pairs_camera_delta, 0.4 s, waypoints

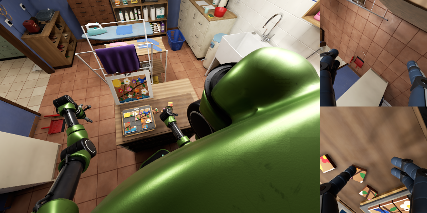R 70 86 991, 2 38 93, -30 89 -35, 67, tips 0 -42 146, 12 41 147, -12 41 147. L -593 56 850, -29 9 95, 52 85 8, 126, tips 0 75 145, 12 -74 147, -12 -74 147. Base. Head -37 61. Camera 987, 0 -48 -88

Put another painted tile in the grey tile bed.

R: position x=+160 y=-24 z=+13 rotation rx=-3.3 ry=+12.8 rz=+26.0 grip=+1 thumb thumb_x=+0 thumb_y=+0 thumb_z=+0 index index_x=+0 index_y=+1 index_z=+0 middle middle_x=+0 middle_y=+1 middle_z=+0 | L: position x=+0 y=+0 z=+0 | base forward=+0 left=+0 turn_left=+0.0 | head pan=+0.1 tilt=+0.0
